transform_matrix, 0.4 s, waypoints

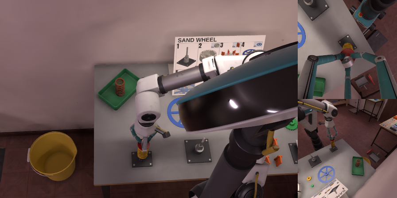R 373 -23 193, 0 0 -100, -11 99 0, 16, tips 0 -13 199, 13 8 199, -12 8 199. Base. Camera -70 229 1415, 44 -25 -87, -40 -91 6
matrix: -0.994 -0.112 0.001 0.373 -0.112 0.994 -0.001 -0.023 -0.001 -0.001 -1.000 0.193; gripper: 0.016; thumb: 0.000 -0.013 0.199; index: 0.013 0.008 0.199; middle: -0.012 0.008 0.199
base: 0.000 0.000 0.000

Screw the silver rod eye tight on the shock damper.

matrix: -0.996 -0.089 -0.001 0.373 -0.089 0.996 0.000 -0.022 0.001 0.000 -1.000 0.194; gripper: 0.005; thumb: 0.000 -0.012 0.199; index: 0.010 0.006 0.198; middle: -0.009 0.007 0.198
